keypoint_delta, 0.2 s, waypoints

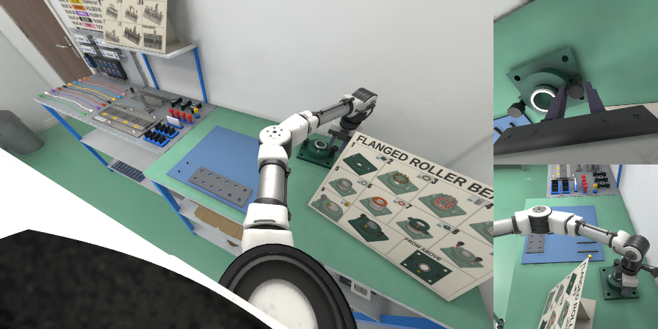R 393 511 526, 0 100 0, 82 0 -57, 35. Base. Head 26 50. Camera 1429, 0 77 64, 100 0 0

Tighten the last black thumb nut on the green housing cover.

R500500501491501473510501524 B500500500 E499500
